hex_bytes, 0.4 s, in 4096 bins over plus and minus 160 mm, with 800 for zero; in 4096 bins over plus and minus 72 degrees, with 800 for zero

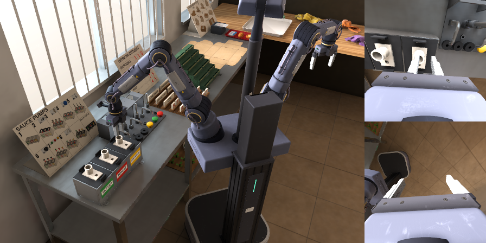R 774 855 1594, 0 100 0, 95 0 30, 110. L -319 1045 1249, 0 100 0, 45 0 89, 30. Base. Camera 1232, 0 62 79, 100 0 0

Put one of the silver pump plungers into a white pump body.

804800801800800800000A45BE17BA800800800B64800800800
